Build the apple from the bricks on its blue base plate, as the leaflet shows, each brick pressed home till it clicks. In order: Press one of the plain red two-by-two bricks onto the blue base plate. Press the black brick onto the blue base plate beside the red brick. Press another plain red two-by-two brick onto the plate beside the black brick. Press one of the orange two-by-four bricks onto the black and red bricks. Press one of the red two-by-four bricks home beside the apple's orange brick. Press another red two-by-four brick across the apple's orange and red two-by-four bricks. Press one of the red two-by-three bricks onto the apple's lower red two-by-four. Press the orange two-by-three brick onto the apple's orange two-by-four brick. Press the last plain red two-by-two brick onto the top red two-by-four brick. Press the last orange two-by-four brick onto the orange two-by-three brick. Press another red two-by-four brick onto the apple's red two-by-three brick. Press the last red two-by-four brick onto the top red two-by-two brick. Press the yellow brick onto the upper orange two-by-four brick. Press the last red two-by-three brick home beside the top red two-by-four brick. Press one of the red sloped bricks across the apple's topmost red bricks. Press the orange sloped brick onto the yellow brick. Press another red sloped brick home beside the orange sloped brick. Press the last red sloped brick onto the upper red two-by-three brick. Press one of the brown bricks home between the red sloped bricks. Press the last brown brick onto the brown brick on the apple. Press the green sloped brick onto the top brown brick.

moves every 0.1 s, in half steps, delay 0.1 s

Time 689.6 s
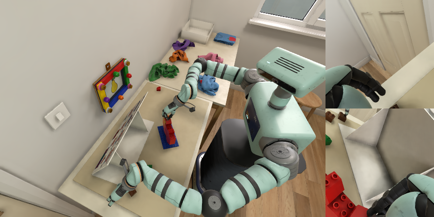C549 R520678386500600500404500473000t513533605i518542606m504542605e570639462 L460700294471594518553500585041t513488604i518434605m503434605e554647275

R502518501t502515493i498487494m500495497
R503516502t502519491i498485493m500495498
Rt502517492
Rt501511496i497490496m500499501
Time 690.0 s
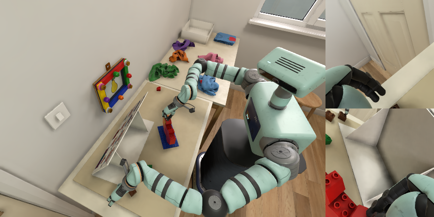C549 R520679386500600500404500473000t513537603i519541605m504537602e570640462 L461700294471594518553500585041t513488604i518434605m503434605e554647276

Rt501505498i499493497m500501501
Rt502503499i500494498m500502502
hold
R502514504
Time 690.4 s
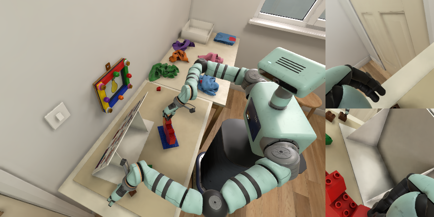C549 R521679386500600500404500473000t512537603i517541605m503536602e570640462 L461700294471594518553500585041t513488604i518434605m503434605e554647276

R503516502
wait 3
R503518502
hold
hold
R503520502
R503522502
hold
hold
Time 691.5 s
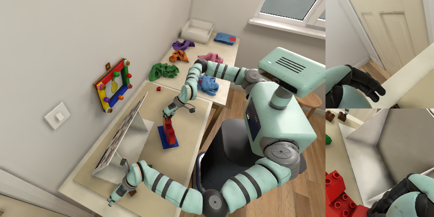C549 R520679386499600500404499473000t513537603i518541605m504536603e570640462 L461700294471594518553500585041t513488604i518434605m503434605e554647276

R503524502
R503526502
hold
hold
R503528502
hold
R503530502
hold
hold
hold
R503532502
hold
hold
R503534502
R503536502
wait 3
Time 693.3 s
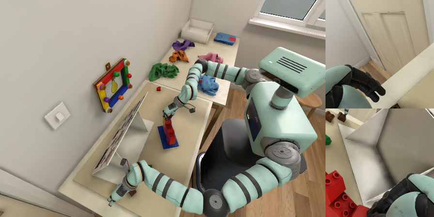C549 R520679386499600500404499473000t512537603i518541605m504536603e570641462 L461700294471594518553500585041t513488604i518434605m503434605e554647276

R503538502
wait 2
R503528502
R503520502
R503510502
R503500502t501503499i499495498
R504492501t500497501i500502501m499509503
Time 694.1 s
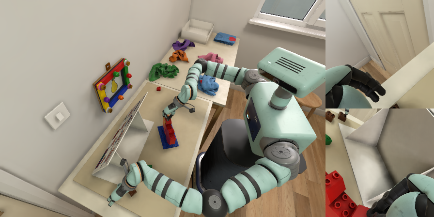C549 R520679386500600500404500473000t513537603i518541605m504536603e570640462 L460700294471594518553500585041t513488604i518434605m503434605e554648276

R504484501500498500500t500485502i501515502m498521504
R507478500499496502500t500478501i500522501m498529503
R510480497499494502500t501479500i500523499m501519500
R507488497i499515498m502513499
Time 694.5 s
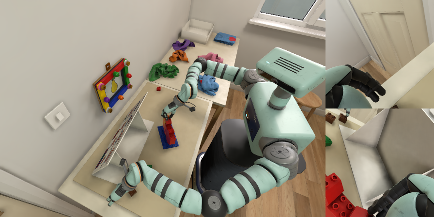C549 R521677386500600500404500471014t512526605i518551608m502553607e570638463 L460700294471594518553500585041t513488604i518434605m503434605e554647275

R506496499500496500500
hold
hold
hold
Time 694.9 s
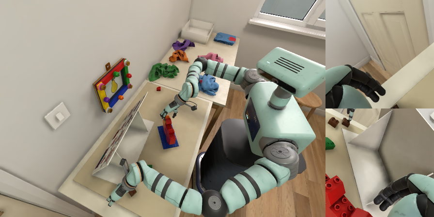C549 R522675385500600500405500468041t513513604i517566606m504566606e570638463 L460700294471594518553500585041t513488604i518434605m503434605e554647275

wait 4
R502500501
hold
hold
hold
R502508501
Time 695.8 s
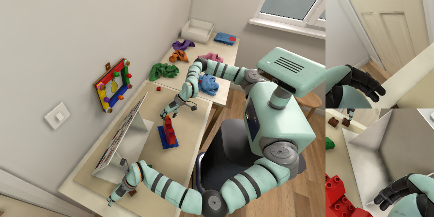C549 R522676385500600500405500468041t513512604i517566606m504566606e570638463 L460700294471594518553500585041t513488604i518434605m503434605e554647275

R502520501
R502524501
R502524501500498500500
R504520501
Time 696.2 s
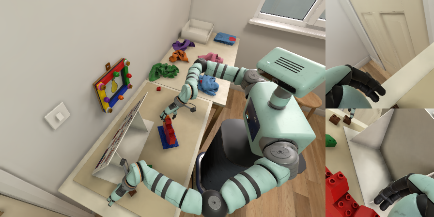C549 R521679385500600500405500468041t513512604i517566606m504566606e571641463 L460700294471594518553500585041t513488604i518434605m503434605e554647275

R504512501500500500500t500503501i500496500m500497500
R502506501t500509501i500491500m500491500
R502502501t500512501i500488500m500488500
Rt500503499i500497499m500498499
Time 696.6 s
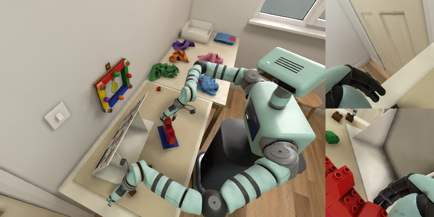C549 R522683385500600500405500468039t513513604i517564606m504565606e571643463 L460700294471594518553500585041t513488604i518434605m503434605e554647275

R502496501t500510497i500494498m500498498
R502494501t501518494i500489496m500496497
R503492500500502500500t502522494i500486496m500493498
R503490500500508500500
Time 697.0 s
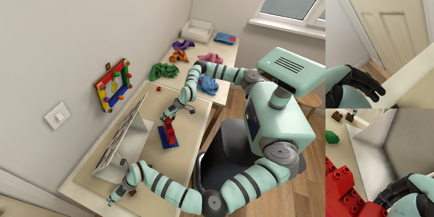C549 R521683385500600500405500468027t513519604i518559605m504559605e571643463 L460700294471594518553500585041t513488604i518434605m503434605e554647275

R500490500500514500500i499486496m500493498
R500492500500512500500
R502496501
hold
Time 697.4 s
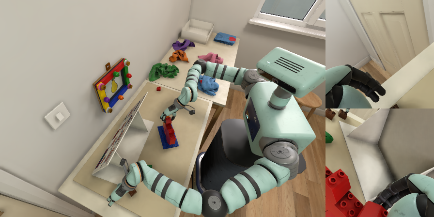C549 R521681385500600500403500475026t513520604i518558605m504559605e570641461 L460700294471594518553500585041t513488604i518434605m503434605e554647275

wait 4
R502496501
hold
hold
hold
R503500502
R503504502501500498500
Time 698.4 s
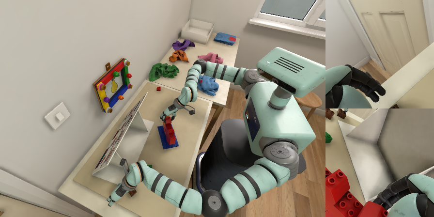C549 R521681385500600500403500476026t513520604i517558605m504559605e570641461 L460700294471594518553500585041t513488604i518434605m503434605e554647275

R502506501
R502506501
R502506501
R503504500
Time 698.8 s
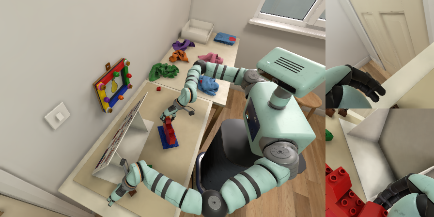C549 R521683385501600501403501476026t513520604i517558605m504559605e570642461 L460700294471594518553500585041t513488604i518434605m503434605e554647275

R504504501
R502506501
R502506501
hold
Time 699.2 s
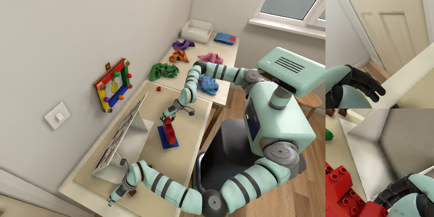C549 R521684385501600501403501476026t513520604i517558605m504559605e570642461 L461700294471594518553500585041t513488604i518434605m503434605e554647275

hold
R504510501t503527490i500482494m500492498
R504514501t503529489i500481493m500491497
R503516500
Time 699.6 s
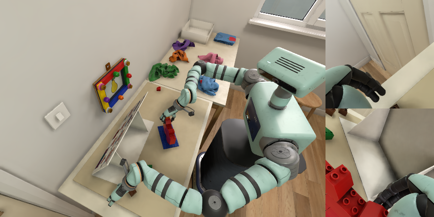C549 R521684385501600501403501476026t513520604i517558605m504559604e570643461 L461700294471594518553500585041t513488604i518434605m503434605e554647275

R503516500i499480493
R504516501
R503516500501500498500
hold
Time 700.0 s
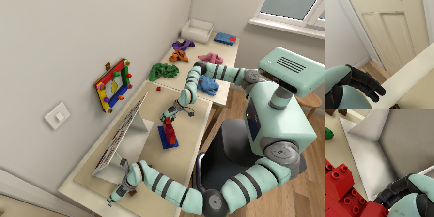C549 R521685385500600501403500476025t513520604i518558605m503558604e570644461 L461700294471594518553500585041t513488604i518434605m503434605e554647276

hold
R503510502t502522493i500486496m500493498
R503504502t501508499i500495499m500498500
R504502501t500499500i500501500m500501500
R504502501t500499500
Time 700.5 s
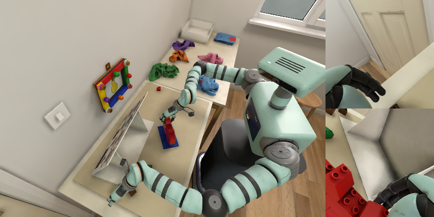C549 R521685385501600501403501476026t513519604i518558605m503558604e570643461 L461701294471594518553500585041t513488604i518434605m503434605e554647276

R504498501t500499500i500502500m500502500
R504490501t500498500i500502500m500502500
R504468501t500494500i500506500m500506500
R503450502500502500500i500506500m500506500
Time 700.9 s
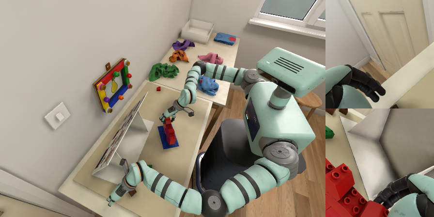C549 R521685385501600501403501476031t513517604i518560605m503561604e570643461 L460700294471594518553500585041t513488604i518434605m503434605e554647275

R500454514500508500500t500496500i500504500
R496466529500516500500m500501501
R495484548500524500500
R493496561499532502500
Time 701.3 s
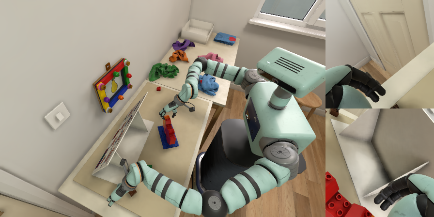C549 R521677387501600501402501480041t512512604i518566605m503566604e570637462 L460700294471594518553500585041t513488604i518434605m503434605e554647275

R493502566499536502500
R492506567500536500500
R493508569501536498500
R493510569502536501500m500501500
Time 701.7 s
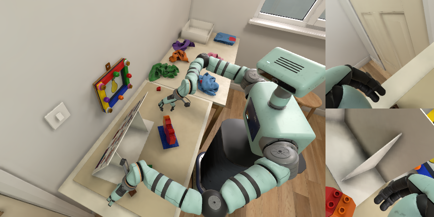C549 R518677402501600500400501508041t512512604i518566605m503566605e574634469 L460700294471594518553500585041t513488604i518434605m503434605e554647275

R492510567502536501500
R492510567500536500500
R492512567500536500500
R492514567500536500500
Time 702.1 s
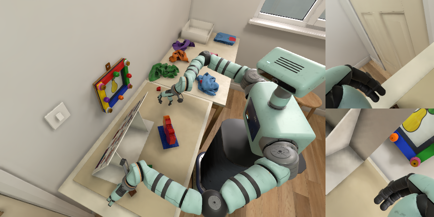C549 R516679418501600500406501535042t512512604i518566605m503567605e578633474 L460700294471594518553500585041t513488604i518434605m503434605e554647275

R492514567502536501500
R493514566502536501500
R493514566502538501500
R493516566500536500500
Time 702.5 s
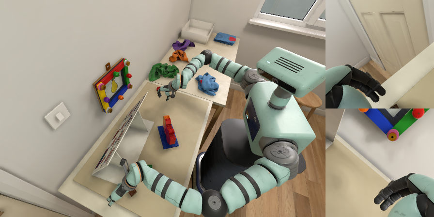C549 R514683433500600500420501560042t512512604i518566605m503567605e581633477 L460700294471594518553500585041t513488604i518434605m503434605e554647275

R493516569500536500500
R493518569502536501500
R493520566502536501500
R493520566500536500500
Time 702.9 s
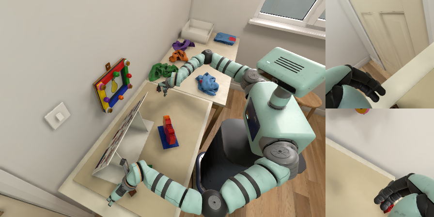C549 R512687448500600500440501580042t512512604i518566605m503567605e582634479 L460700294471594518553500585041t513488604i518434605m503434605e554647275

R493520566500536500500
R493522566502536501500
R493524566502536501500
R493524566502536501500
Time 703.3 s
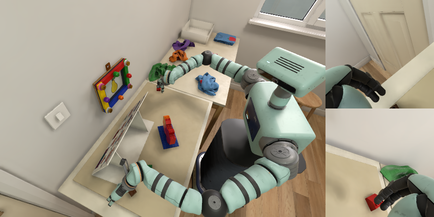C549 R509693462500600499465501594042t512512604i518566605m503567605e582636479 L460700294471594518553500585041t513488604i518434605m503434605e554647275

R493524566502534501500
R493522561502532501500
R494518550502528501500
R497512535502520501500
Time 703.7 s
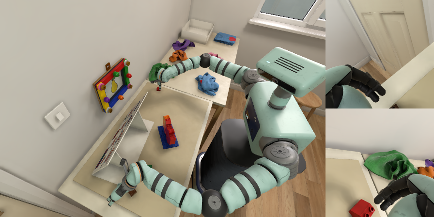C549 R507699477500600500491500600042t512512604i518566605m503567605e580640476 L460700294471594518553500585041t513488604i518434605m503434605e554647275

R500504517500510500500
R502500504
hold
R503496500
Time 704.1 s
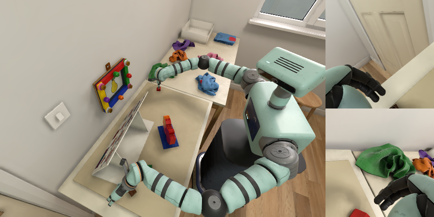C549 R507701482501600500500500600042t512512604i518566605m503567605e579641475 L460700294471594518553500585041t513488604i518434605m503434605e554647275

R503498500
R504508498502500501500
R502518497
R502524497
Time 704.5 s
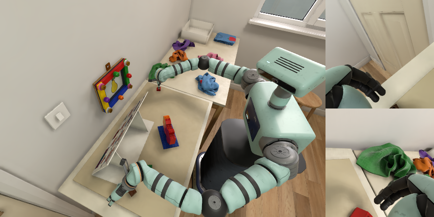C549 R507703482500600500500500600042t512512604i518566605m503567605e579642475 L460700294471594518553500585041t513488604i518434605m503434605e554647275

R503526500
R504522501
R503512500t500503500i500498500m500497500
R503504500t500509500i500492500m500491500
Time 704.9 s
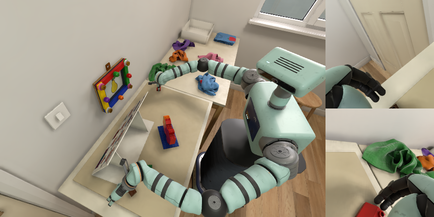C549 R507709482500600500500500600042t512512604i518566605m503567605e578645473 L460700294471594518553500585041t513488604i518434605m503434605e554647275

R503502500t500512500i500488500m500488500
R503498500t500503500i500497500m500497500
R504492498t501506499i500498500m500499499
R506476487500496500500t502514496i499494498m500498498
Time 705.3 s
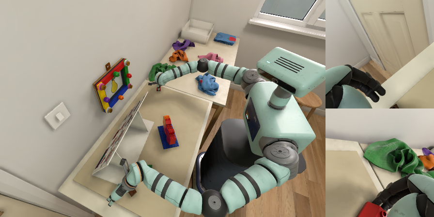C549 R507710482500600500500500600029t512518605i518559605m503559606e578646473 L460700294471594518553500585041t513488604i518434605m503434605e554647275

R508460471500488500500t502521494i499488497m500494498
R511456446500476500500e505472511
R516460426500468500500t501519494i500486496m501492497
R518462415500464500500t501519495m501492498
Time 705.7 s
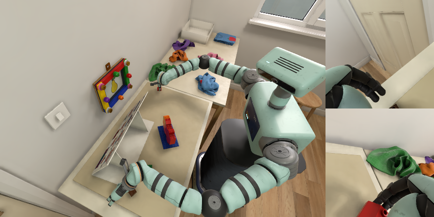C549 R508702473500600501487499599026t513521604i517560605m503560605e580641476 L460700294471594518553500585041t513488604i518434605m503434605e554647275

R515462413498462499500
R515464413498462499500
R517466414498464499500
R517464414498464499500
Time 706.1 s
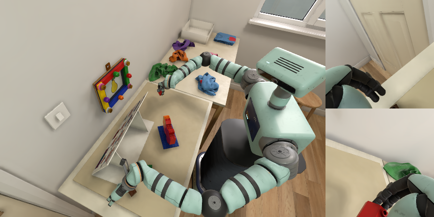C549 R511695454499600501459499591026t513520604i518559605m504559605e581637477 L460700294471594518553500585041t513488604i518434605m503434605e554647275

R517462414498462499500
R517464414500462500500
R517464414500462500500
R516464416498462499500
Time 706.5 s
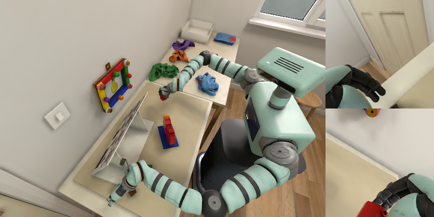C549 R515687435499600501435499576026t513520604i518559605m504559605e578634475 L460700294471594518553500585041t513488604i518434605m503434605e554647275

R517462417498464499500
R517462417498464499500
R516460416500464500500
R517466414500462500500
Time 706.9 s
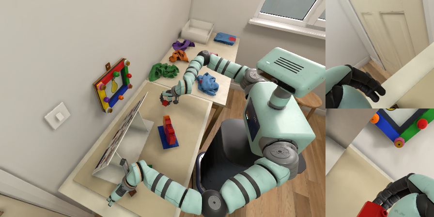C549 R518679416500600500416500555026t513520604i518559605m504559605e575631470 L460700294471594518553500585041t513488604i518434605m503434605e554647275

R518472415498462499500
R517478417498464499500
R517486417500464500500
R517494417499462502500
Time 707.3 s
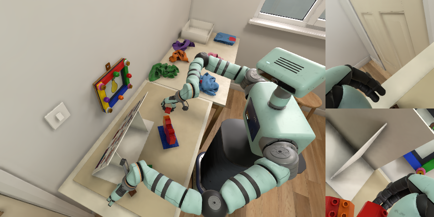C549 R521674397500600501404500529026t513520604i518559605m504559605e570629462 L460700294471594518553500585041t513488604i518434605m503434605e554647275

R516496416497462500500
R517498417498464499500
R517500417500464500500
R516498418499462502500
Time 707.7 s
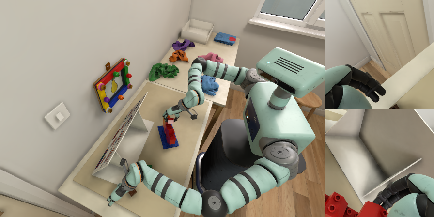C549 R524674377500600501400500500026t513520604i518559605m504559605e565632452 L460700294471594518553500585041t513488604i518434605m503434605e554647275

R516500426497466500500
R512508445497476500500
R509514467500484500500t502520494
R505510486500492500500
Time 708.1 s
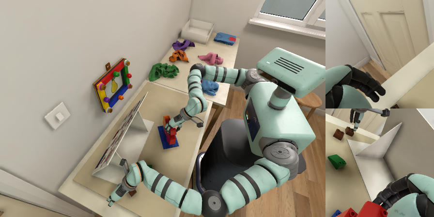C549 R527676363500600500402500478026t513520604i518559605m504559605e562636442 L460700294471594518553500585041t513488604i518434605m503434605e554647275

R504502498
hold
R503496502
hold
R502498504497500500500
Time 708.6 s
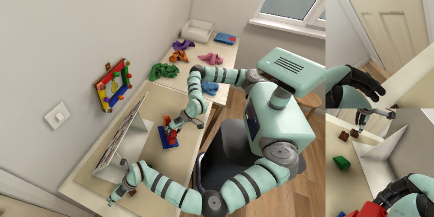C549 R527677361500600500403500476026t513520604i518559605m504559605e562638441 L460700294471594518553500585041t513488604i518434605m503434605e554647275

R504502505
R504506505
R503510502
R503514502
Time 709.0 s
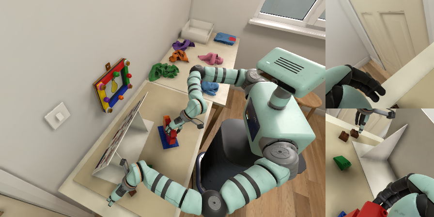C549 R527678362500600499403500476026t513520604i518559605m504559605e562639442 L460700294471594518553500585041t513488604i518434605m503434605e554647275

R502518504
R502516504
R502510504
R503506502
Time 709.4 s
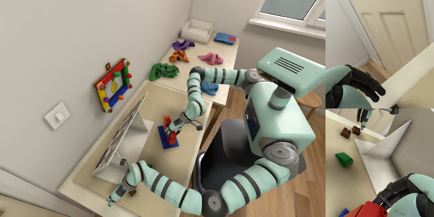C549 R527682362500600499403500476026t513520604i518559605m504559605e563642443 L460700294471594518553500585041t513488604i518434605m503434605e554647275

R502504501
R502504501
R502506501
hold
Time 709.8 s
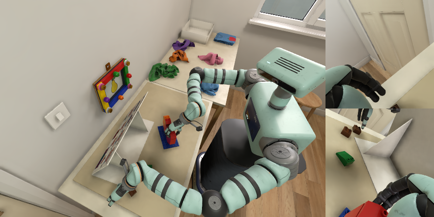C549 R527683362500600499403499476026t512520604i518559605m504559605e563643443 L461700294471594518553500585041t513488604i518434605m503434605e554647275

hold
R502510501t503524492i499485496m500492497
R502516501t504528490i499482495m500490497
R502516501t504529489i499482494
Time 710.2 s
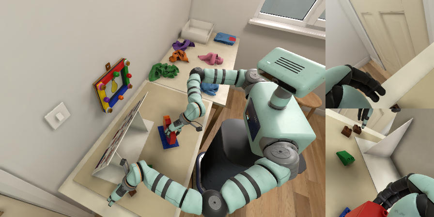C549 R527684362499600499403499476026t512520604i518558605m504559605e563643443 L461700294471594518553500585041t513488604i518434605m503434605e554647275

R503516502
Rt503529489m500490497
R502516501
hold
hold
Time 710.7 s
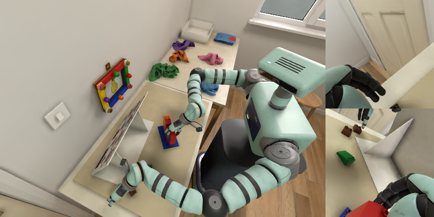C549 R527685362499600499403499476025t512520604i518558604m504559605e563644443 L461700294471594518553500585041t513488604i518434605m503434605e554647276

R503510502t503522493i500486496m500493498 L502508501
R503504502t501508498i500495499m500497499 L502520501
R502502501t500499500i500501500m500501500 L500526503
R503500502t500499500 L502526501
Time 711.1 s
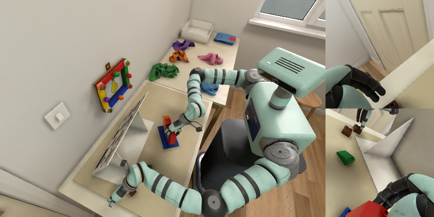C549 R527685362499600499403499476026t512520604i518558605m503559605e563643443 L461703294471594518553500585041t513488604i518434605m503434605e554649276

R503498502t500499500i500502500m500502500 L503518502499498502500
R503490502t500499500i500502500m500502500 L503510502t500496500i500503500m500503500
R504468501t500494500i500506500m500506500 L504504501t500491500i500508500m500508500
R506450502t500493500i500506500 L504500501t500488500i500512500m500512500
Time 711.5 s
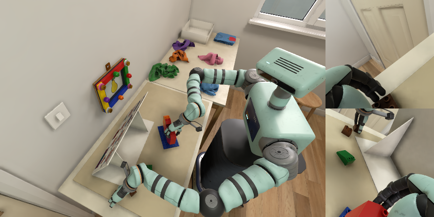C549 R527684362500600499403500476031t512517604i518561605m503561605e563643443 L460708294471594518552500585040t513487604i518434605m503434605e554651277

R518456513t500495500 Lt500497500i500501500m500501500
R534470524i500501500 L505492503t501492498i500504499m501501499
R554488538t501500500 L512476514500504500500t501483495i499508497m501503498
R570506547500498500500e516508550 L522456528500508500500t502479494i499513497m500506498
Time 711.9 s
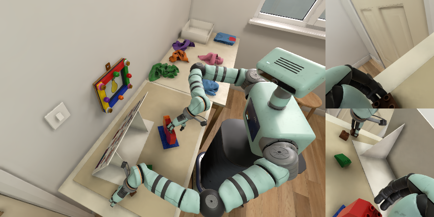C549 R531676365499600499403499476042t512512604i518566605m503566605e563637446 L461708294471594518552500585029t513481605i518440605m503439605e554651277

R571534548 L540448550500512500500t501482495
R564560545501498498500 L554450570500518500500t502481495i500514497m500508498
R560574540 L560454579500522500500i500514496e506476485
R555576536501498498500 L561456580500522497500
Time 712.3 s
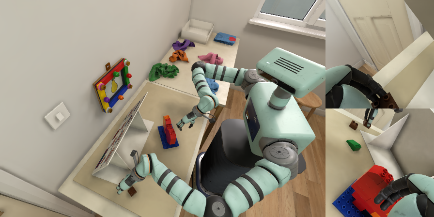C549 R547686376499600499403499474042t513512604i518566605m503566605e567641456 L470698307472594521562501579026t513479604i518441605m503440605e556647271

R544560531 L563456581500522497500t502480494
R534540521 L562458583501522498500
R519520511 L563460584501522498500
L563462584500522500500
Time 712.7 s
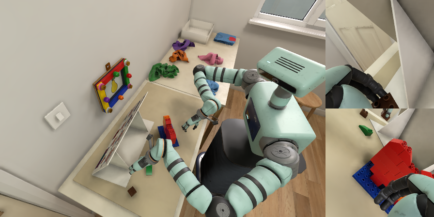C549 R555698381500600499404499474042t513512604i518566605m503566605e572651463 L483689324477594525574500567026t513480604i518441605m503440605e557643269

L563464584500522500500
L563466584501522498500e484484526
L564466587501522498500
L565468588501524498500
